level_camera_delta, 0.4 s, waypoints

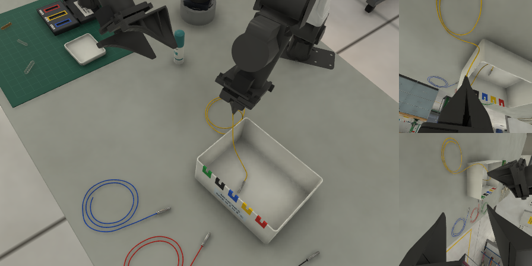R -41 536 546, 50 64 -58, 58 -74 -33, 75. L 113 583 436, -30 91 -29, 83 9 -55, 0. Camera 1498, 6 84 54, 100 -7 0

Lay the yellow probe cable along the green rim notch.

R500500500 L472495471516454500500
